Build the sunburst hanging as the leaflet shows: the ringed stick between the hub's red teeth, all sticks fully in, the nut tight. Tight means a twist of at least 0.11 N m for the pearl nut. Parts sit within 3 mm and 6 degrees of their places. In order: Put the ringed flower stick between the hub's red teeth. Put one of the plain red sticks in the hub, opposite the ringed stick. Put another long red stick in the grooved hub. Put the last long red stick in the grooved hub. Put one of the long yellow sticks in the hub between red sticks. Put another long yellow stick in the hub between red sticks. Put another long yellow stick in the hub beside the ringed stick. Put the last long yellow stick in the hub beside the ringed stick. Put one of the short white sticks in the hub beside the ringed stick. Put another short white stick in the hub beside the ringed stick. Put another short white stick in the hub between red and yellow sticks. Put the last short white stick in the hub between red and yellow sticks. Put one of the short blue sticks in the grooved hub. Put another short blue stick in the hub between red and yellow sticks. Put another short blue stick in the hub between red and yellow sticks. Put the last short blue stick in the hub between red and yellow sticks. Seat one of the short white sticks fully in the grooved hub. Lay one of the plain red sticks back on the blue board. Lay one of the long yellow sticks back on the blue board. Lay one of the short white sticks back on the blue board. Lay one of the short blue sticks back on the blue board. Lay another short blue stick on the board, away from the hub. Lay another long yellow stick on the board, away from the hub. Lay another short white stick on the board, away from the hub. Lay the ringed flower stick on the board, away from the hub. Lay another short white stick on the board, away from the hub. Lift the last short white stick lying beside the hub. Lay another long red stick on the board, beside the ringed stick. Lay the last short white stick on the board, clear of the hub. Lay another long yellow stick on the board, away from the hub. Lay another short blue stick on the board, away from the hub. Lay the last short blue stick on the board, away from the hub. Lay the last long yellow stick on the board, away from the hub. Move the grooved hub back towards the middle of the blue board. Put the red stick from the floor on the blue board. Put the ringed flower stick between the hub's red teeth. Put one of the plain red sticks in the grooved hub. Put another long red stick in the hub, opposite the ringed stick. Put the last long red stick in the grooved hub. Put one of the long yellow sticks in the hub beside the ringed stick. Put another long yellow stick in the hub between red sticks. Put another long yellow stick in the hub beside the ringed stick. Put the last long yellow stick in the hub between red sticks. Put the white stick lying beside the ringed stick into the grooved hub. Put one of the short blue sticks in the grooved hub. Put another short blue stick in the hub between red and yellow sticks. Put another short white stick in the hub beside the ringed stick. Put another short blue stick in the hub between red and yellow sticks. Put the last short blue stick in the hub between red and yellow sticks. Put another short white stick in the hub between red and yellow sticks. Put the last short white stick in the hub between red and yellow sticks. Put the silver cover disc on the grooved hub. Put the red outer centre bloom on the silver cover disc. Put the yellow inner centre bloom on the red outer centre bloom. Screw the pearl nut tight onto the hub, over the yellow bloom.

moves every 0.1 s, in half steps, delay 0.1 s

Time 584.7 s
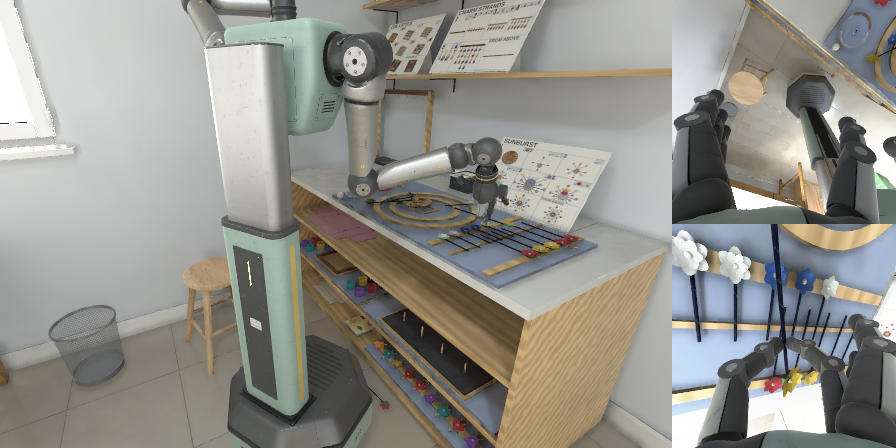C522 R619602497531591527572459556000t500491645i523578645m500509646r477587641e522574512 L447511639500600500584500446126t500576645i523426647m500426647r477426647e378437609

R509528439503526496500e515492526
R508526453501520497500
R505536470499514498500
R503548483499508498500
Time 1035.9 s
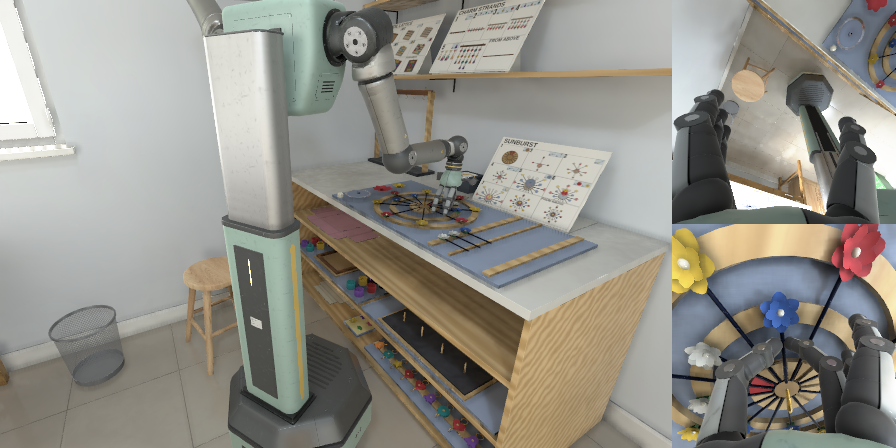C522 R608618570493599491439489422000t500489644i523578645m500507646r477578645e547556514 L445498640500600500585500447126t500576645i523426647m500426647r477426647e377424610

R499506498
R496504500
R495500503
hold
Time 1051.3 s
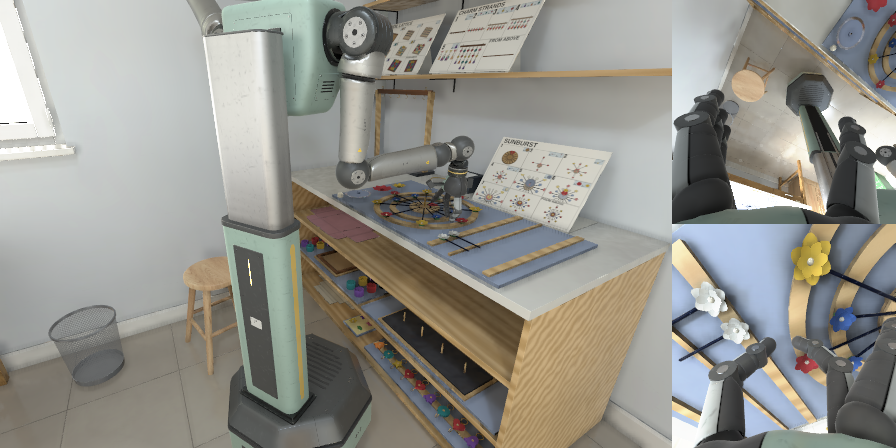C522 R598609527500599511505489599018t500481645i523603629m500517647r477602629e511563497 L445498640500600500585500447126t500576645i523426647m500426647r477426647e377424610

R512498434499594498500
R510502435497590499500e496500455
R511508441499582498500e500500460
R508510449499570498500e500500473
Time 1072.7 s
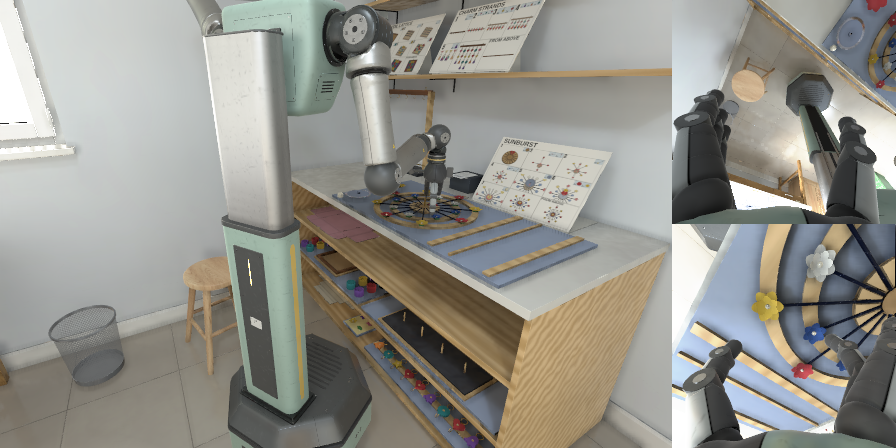C522 R585603542500600499524501597093t500441645i523602629m500552646r477603629e531562476 L445498640500600500585500447126t500576645i523426647m500426647r477426647e377424610

Rt500508500m500488494 B502501517
Rt500508500m500488490 B504502529
Rt500509500m500489486 B506503539
Rt500509497m500490490 B508503549
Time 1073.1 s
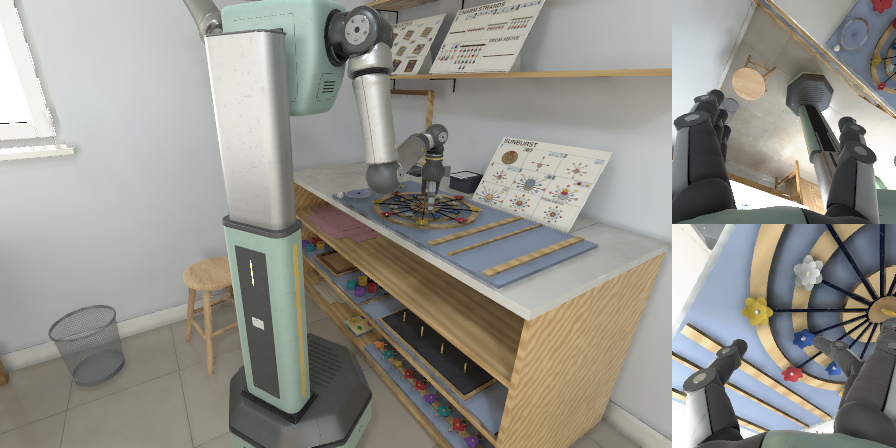C522 R583603551500600499518501598070t500449645i523602629m500537639r477603629e533562483 L437498640500600501588500452126t500576645i523426647m500426647r477426647e370424605

Rt500509494m500490494 B509504559
Rt500509491m500490498 B510505566
Rt500509488m500494499 B510505571
Rt500510488m500494499 B510505574
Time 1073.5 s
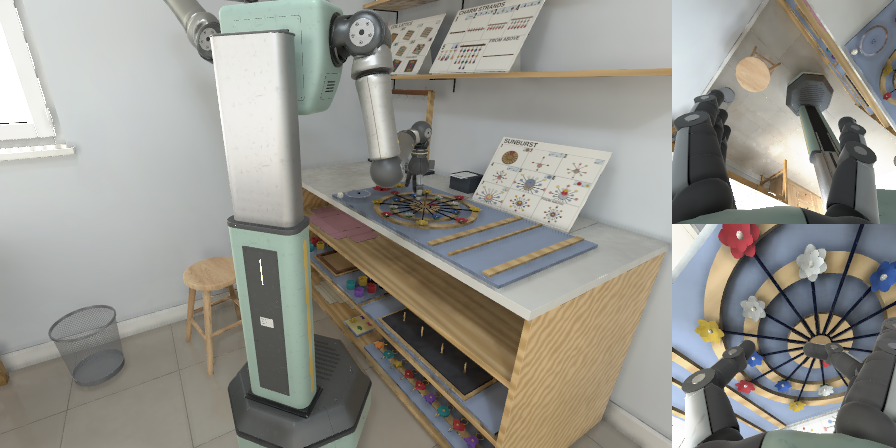C522 R573603578500600499499501600047t500460639i523602629m500525631r477603629e538562503 L414498638500600500595500470126t500576645i523426647m500426647r477426647e353424590

Rt500510492m500495500 B511505577
Rt500508496m500496500 B511505578
R500500498t500507499 B511505575
Rt500506501 B510505570
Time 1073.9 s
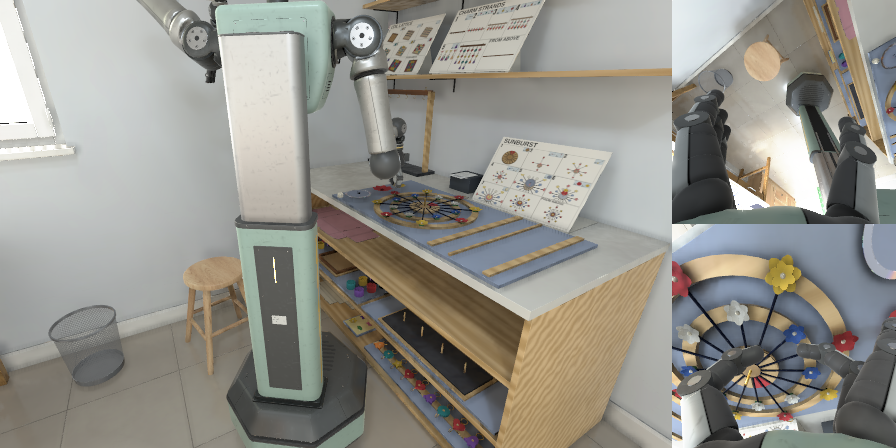C522 R554603607501600499476501597031t500471628i523602629m500520631r477603629e537562526 L385498629500600500600500493126t500576645i523426647m500426647r477426647e338424568

Rt500504501 B510505565
Rt500502499i500499501m500496498r500499501 B509504559
Rt500501500i500500499m500500499r500500499 B507503550
Rt500503500m500501500 B505503540
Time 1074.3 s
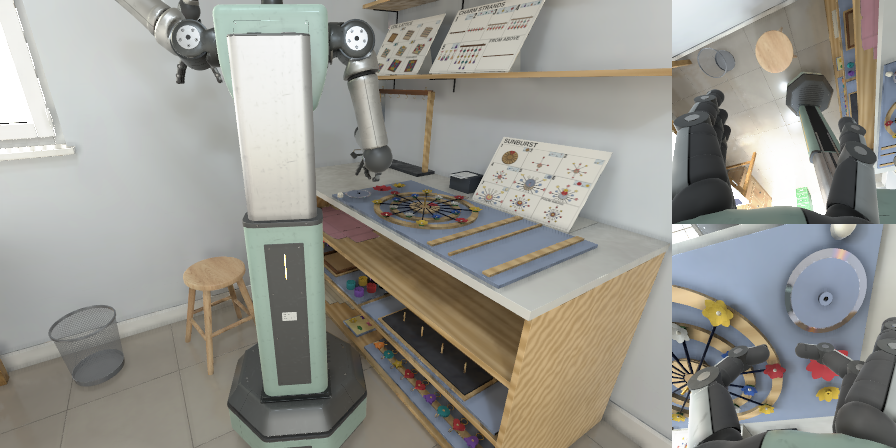C522 R534603628501600499458501591025t500476629i523602630m500518630r477602629e533562544 L364498617500600500599500512126t500576645i523426647m500426647r477426647e329424549

Rt500501500i500499500m500499500r500499500 B504502529
Rt500501500i500501499m500501501r500502498 B503501517
Rt500501500i500500501
Rt500502500
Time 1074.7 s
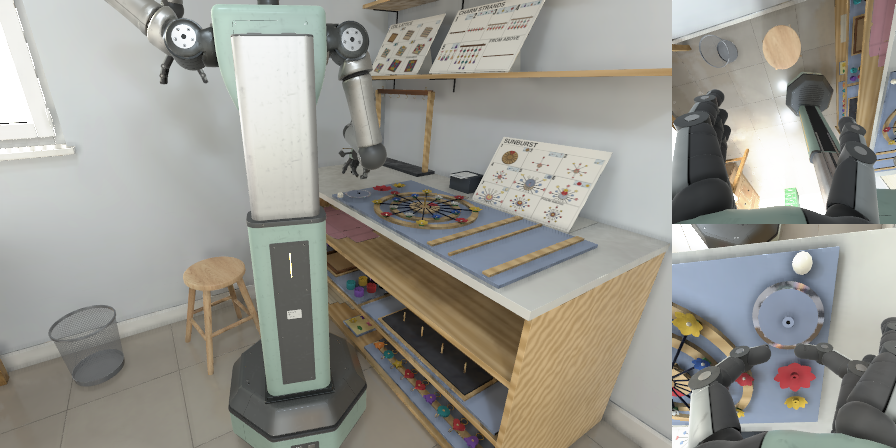C522 R525603635501600499451501587024t500477629i523602629m500519630r477598633e531561549 L356498611500600501598500519126t500576645i523426647m500426647r477426647e327424543

Ri500501500
hold
Rr500504496
hold
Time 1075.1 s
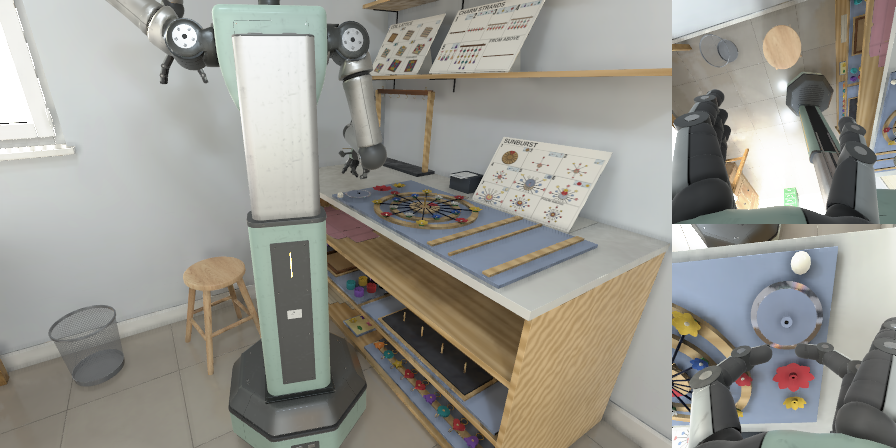C522 R525603635501600499451501587023t500478629i523603629m500519631r477599632e531562549 L356498611500600500598500519126t500576645i523426647m500426647r477426647e327424543

hold
hold
R500514500
R499532502501500502500
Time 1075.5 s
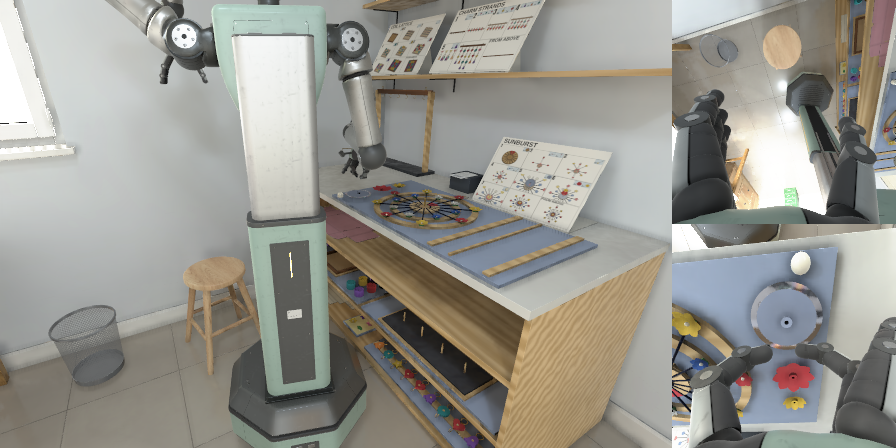C522 R525604635501600499451501587023t500479629i523602630m500519631r477599632e530562549 L356498611500600500598500519126t500576645i523426647m500426647r477426647e327424543

R498546501
R496554501
R498552499
R500544500
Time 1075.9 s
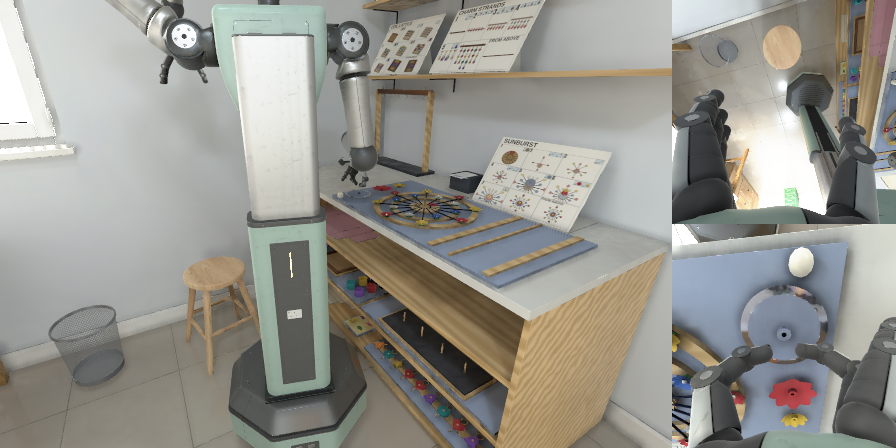C522 R524617636500600500451500587023t500479629i523602630m500519631r477599632e522563548 L356498611500600500598500519126t500576645i523426647m500426647r477426647e327424543

R502534499
R501526498
R501518498
R502510499
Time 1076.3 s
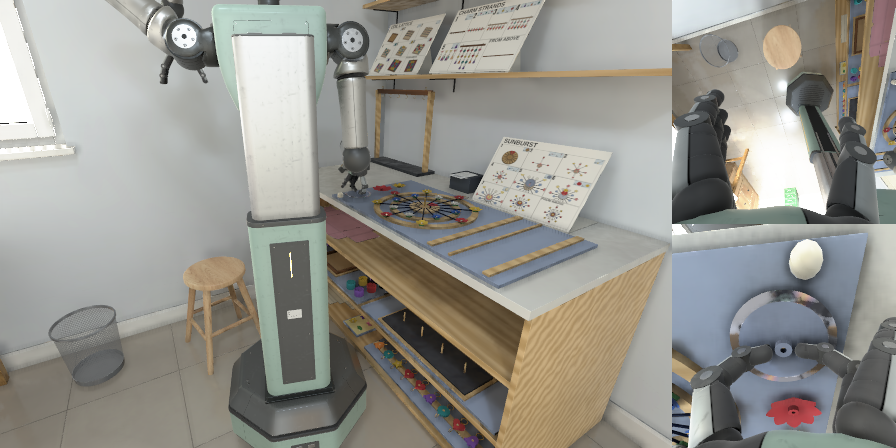C522 R524622636499600500451500587023t500479629i523602630m500519630r477599632e517564548 L356498611500600500598500519126t500576645i523426647m500426647r477426647e327424543

R502506499
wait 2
Rt500501501m500499501r500503497
Rt500504501m500496501
hold
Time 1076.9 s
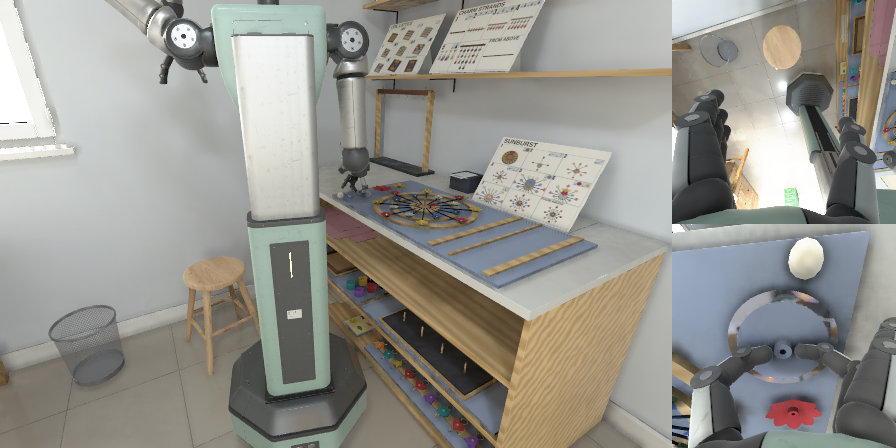C522 R524622636500600500451500587022t500479628i523602630m500519630r477599633e517564548 L356498611500600501598500519126t500576645i523426647m500426647r477426647e327424543

Rm500496501
Rt500498501m500496501r500504496
Rt500499500m500499500
Rt500501499i500499501m500497498r500503498
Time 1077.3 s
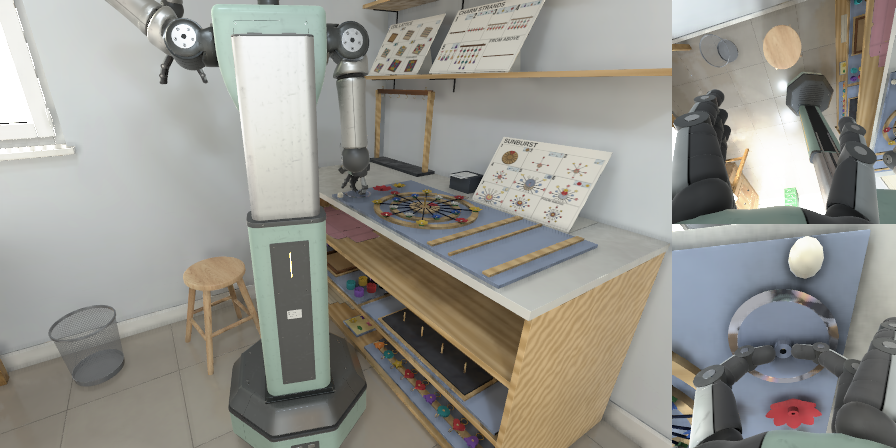C522 R524622636500600500451500587016t500481628i523602630m500515630r477598633e517564549 L356498611500600500598500519126t500576645i523426647m500426647r477426647e327424543

Ri500495504m500497498r500499501
Rt500503500i500493506m500496499r500496503
R501504496i500493506r500494505
Ri500494505r500495504
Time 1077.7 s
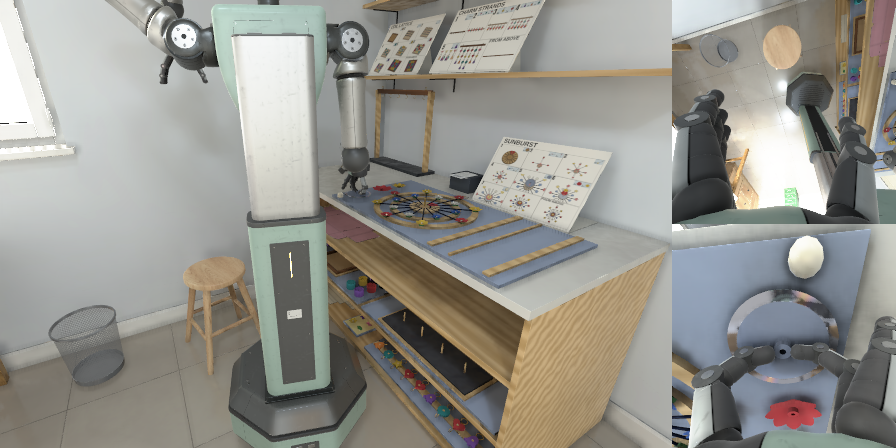C522 R524622636500600500451500587015t500482628i523597634m500515629r477596635e517564548 L356498611500600500598500519126t500576645i523426647m500426647r477426647e327424543

Rt500502500r500495503
hold
R501502496
R501488496i500499501r500495503
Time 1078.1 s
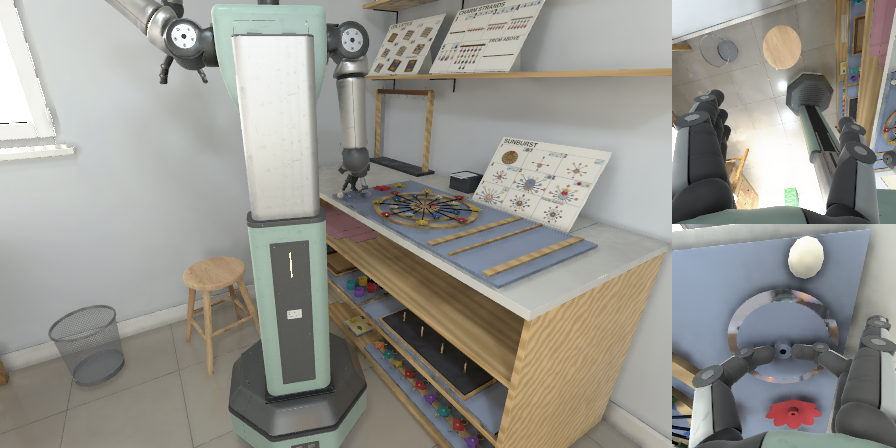C522 R524622636500600500451500587015t500482628i523592638m500514630r477590639e517564548 L356498611500600500598500519126t500576645i523426647m500426647r477426647e327424543

R501472496r500494504
R506452495t500503499
R513440491t500502499i500501499m500498499r500498501
R529444479i500503498r500502498
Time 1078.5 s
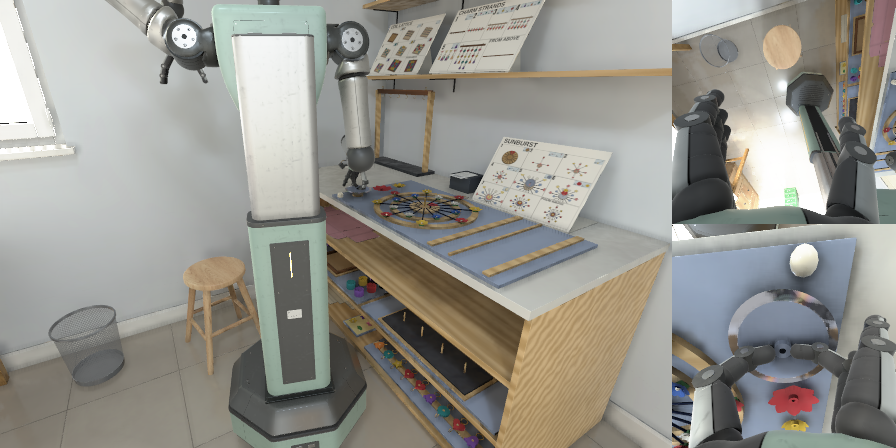C522 R526611634500600500451500587015t500482629i523592638m500514630r477585642e524563547 L356498611500600500598500519126t500576645i523426647m500426647r477426647e327424543

R546454464r500504497e534492477
R566470446i500501499m500497499
R582486434i500501499r500503498
R590496427
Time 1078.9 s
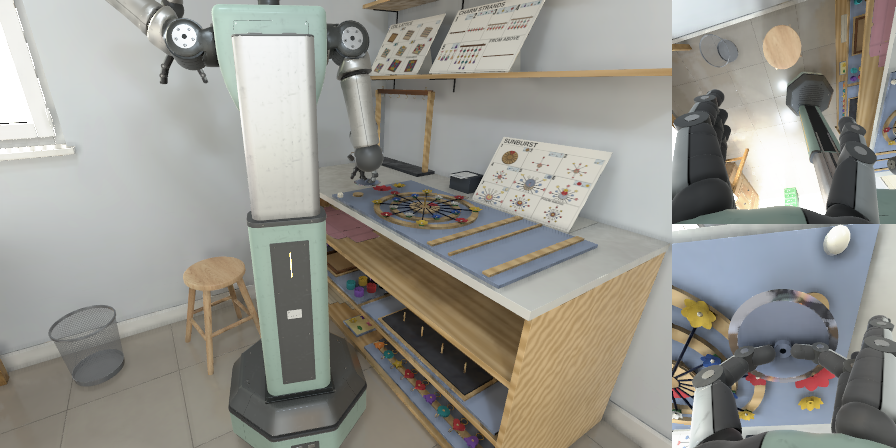C522 R541606622499600500451499587015t500482628i523594637m500515630r477589639e527561539 L356498611500600500598500519126t500576645i523426647m500426647r477426647e327424543

R593498425t500503499i500499501m500496498r500500501
R593500425i500496502m500495498r500498501
R593500425i500496503r500496503
R595500426t500503499r500497502e485498487
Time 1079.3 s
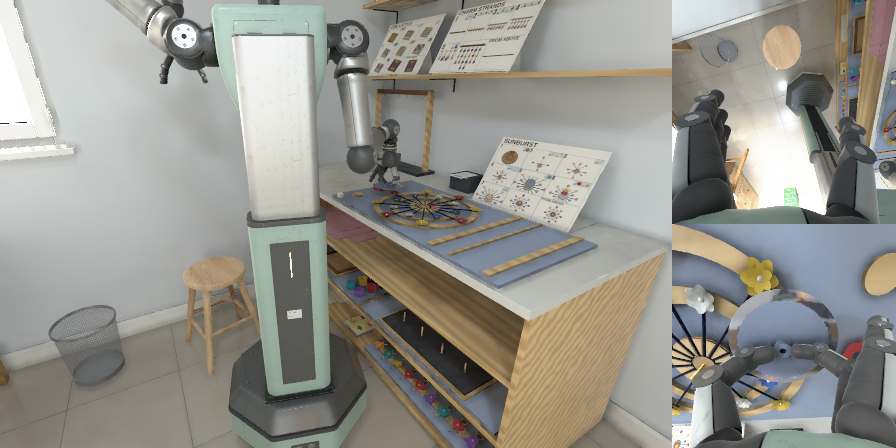C522 R562606606499600501451499587014t500482629i523591638m500514630r477587641e519561532 L356498611500600500598500519126t500576645i523426647m500426647r477426647e327424543

R595500426i500495503m500495498r500496502
R595500426i500497502r500498501
R588502428
R576500441i500498501r500498501
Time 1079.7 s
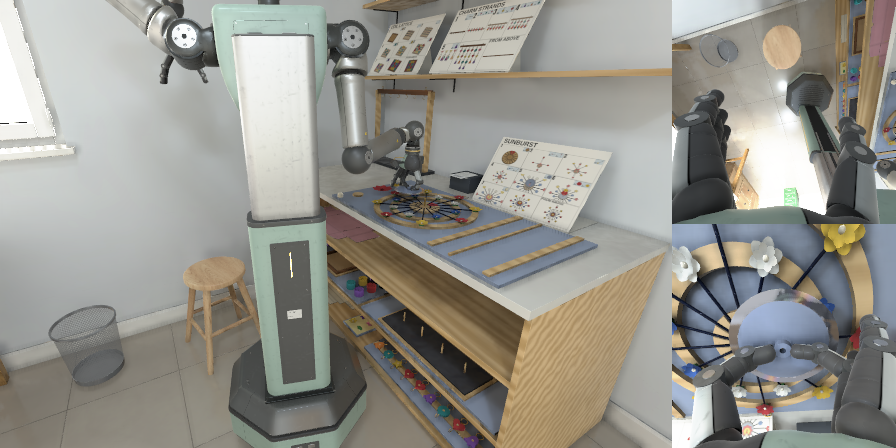C522 R579606592499600501451499587014t500482629i523588640m500514630r477584642e517561534 L356498611500600500598500519126t500576645i523426647m500426647r477426647e327424543

R559500455
R538500471499500498500
R521502485i500499500
R509514492t500502499m500497499r500503498
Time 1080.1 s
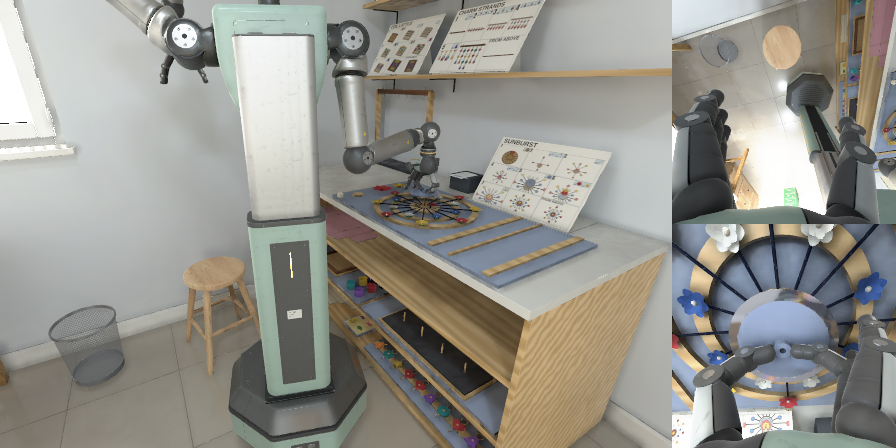C522 R588606585500600500451500587014t500482629i523585642m500514630r477583643e518562536 L356498611500600500598500519126t500576645i523426647m500426647r477426647e327424543

R501524496i500502498r500505497
R501518498i500504498r500506497
Ri500504498r500505497
hold
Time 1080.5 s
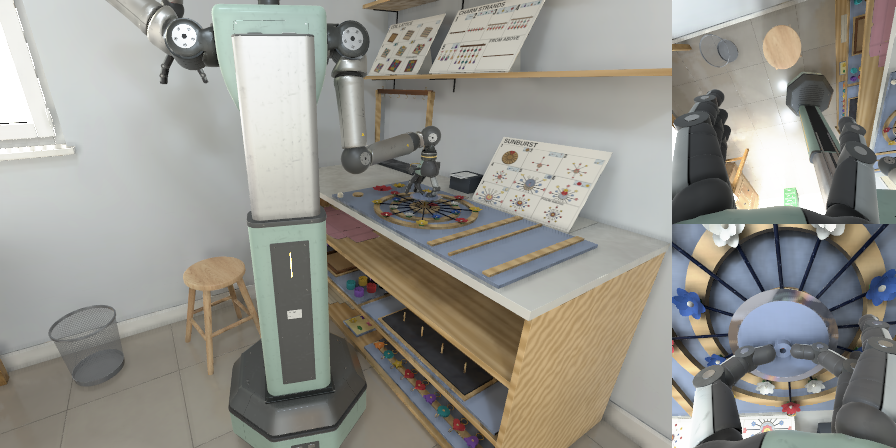C522 R589610585500600500451500587015t500482629i523589639m500514630r477589639e517562538 L356498611500600500598500519126t500576645i523426647m500426647r477426647e327424543

Ri500502499r500502499
Ri500503498r500504497
Ri500504497
Ri500504497r500504497
Ri500504497r500504497
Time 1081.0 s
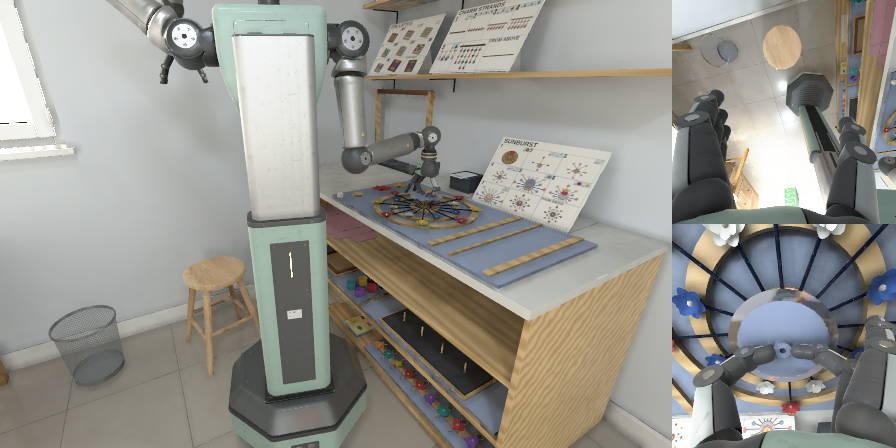C522 R589610585500600500451500587015t500482629i523593637m500514630r477593637e517562538 L356498611500600500598500519126t500576645i523426647m500426647r477426647e327424543

Ri500504497r500504497
Ri500504497r500504497
Ri500504497r500504497
hold
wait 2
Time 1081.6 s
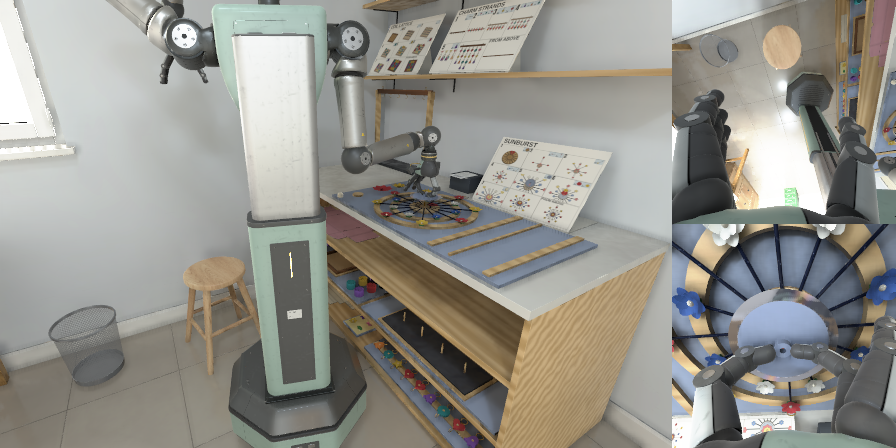C522 R589610585500600500451500587015t500482629i523598633m500514630r477599632e517562538 L356498611500600500598500519126t500576645i523426647m500426647r477426647e327424543

hold
hold
R498500499
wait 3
R504504501
R505506504
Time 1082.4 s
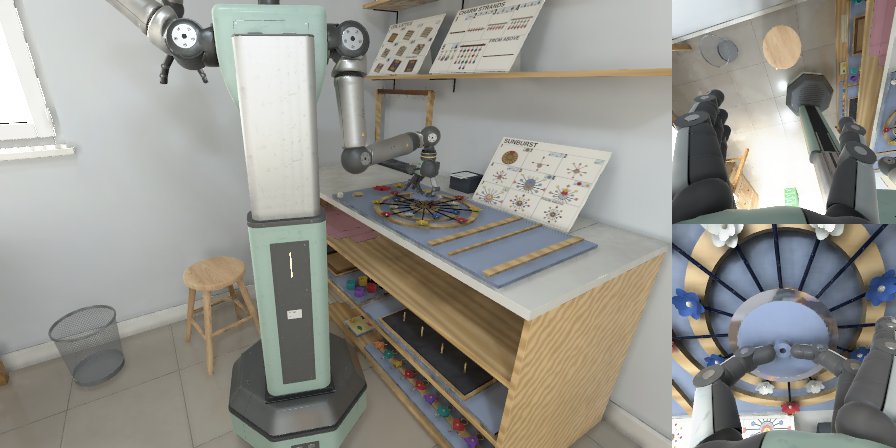C522 R588610585500600500451500587015t500482629i523598633m500514630r477599632e517562538 L356498611500600500598500519126t500576645i523426647m500426647r477426647e327424543

R503504503
R502502499
hold
hold
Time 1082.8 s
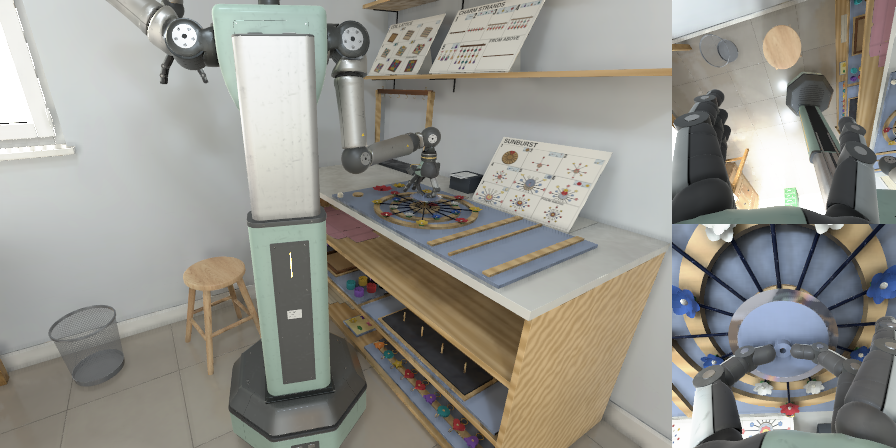C522 R589611586500600500451500587015t500482629i523598633m500514630r477599632e517562539 L356498611500600500598500519126t500576645i523426647m500426647r477426647e327424543

hold
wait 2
R500504500
R498508499
R499510498
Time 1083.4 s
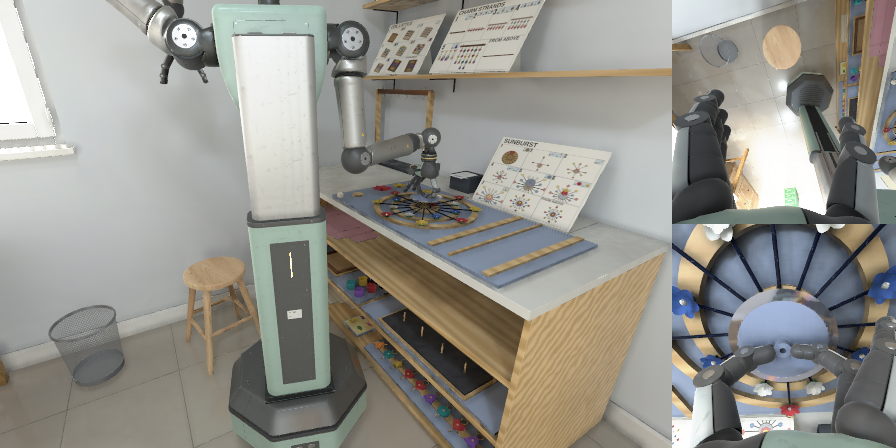C522 R589612586500600500451500587015t500482629i523598633m500514630r477599632e516563539 L356498611500600500598500519126t500576645i523426647m500426647r477426647e327424543

R501510498
R501512498
R501512498
R501512498
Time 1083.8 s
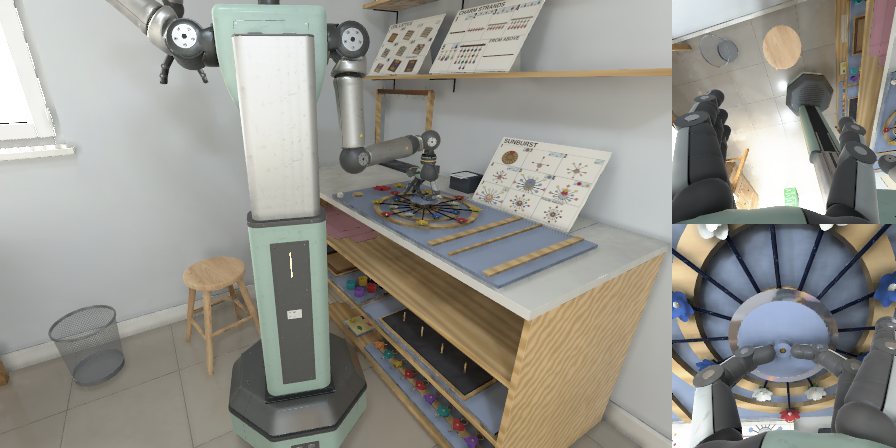C522 R589615586500600500451500587015t500482629i523599633m500514630r477599632e515563541 L356498611500600500598500519126t500576645i523426647m500426647r477426647e327424543

R501510498
R501510498
R501510498
R501510498
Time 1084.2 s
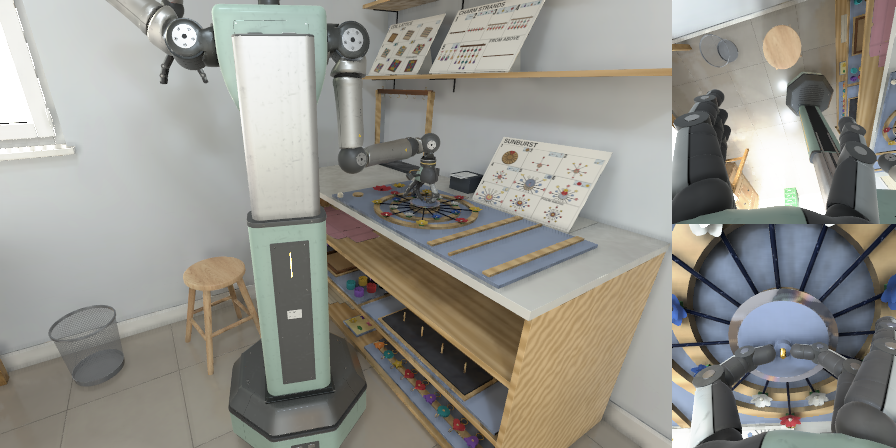C522 R589617586500600500451500587015t500482629i523599633m500514630r477599632e514563543 L356498611500600500598500519126t500576645i523426647m500426647r477426647e327424543

R501510498
R501510498
R501510498
R501512498
